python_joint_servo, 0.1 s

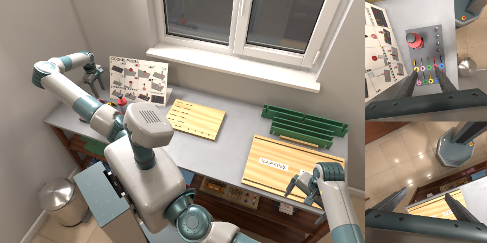R joints 106 71 -92 122 -79 98 -129, 469 -392 334, 0 0 -100, 0 100 0, 128. L joints 51 119 -83 86 -67 64 -96, 171 835 218, 2 -2 -100, -85 -52 -1, 60. Torso joints 721. Base. Camera -101 -451 1330, 36 53 -77, 80 -60 -4
right.servo_j([1.844, 1.237, -1.614, 2.124, -1.381, 1.706, -2.243])
right.gripper.move(0.128)
left.servo_j([0.894, 2.074, -1.448, 1.505, -1.169, 1.122, -1.669])
left.gripper.move(0.060)
torso.move(0.721)
base.move(0.000, 0.000, 0.000)

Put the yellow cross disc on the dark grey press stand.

right.servo_j([1.844, 1.235, -1.614, 2.123, -1.380, 1.706, -2.243])
left.servo_j([0.879, 2.136, -1.428, 1.575, -1.182, 1.129, -1.647])
